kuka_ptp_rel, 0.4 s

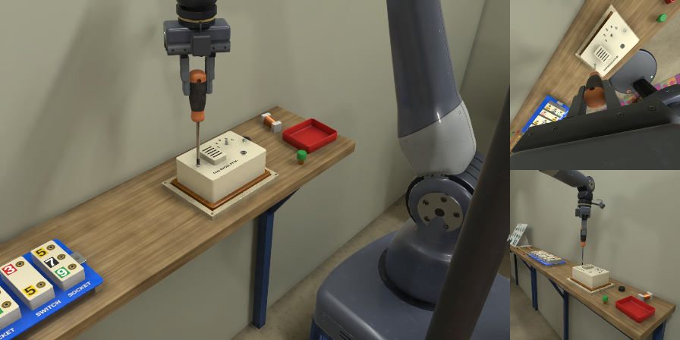R joints -16 31 68 1 82 -140, 526 137 254, -2 2 -100, -42 -91 -1, 31. Torso joints 524. Base. Camera -242 671 720, 61 -55 -57, -64 -76 4

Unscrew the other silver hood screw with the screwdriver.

PTP_REL {A1 0.14, A2 -0.90, A3 0.95, A4 0.20, A5 -1.02, A6 42.53}
GRIP(21.6)
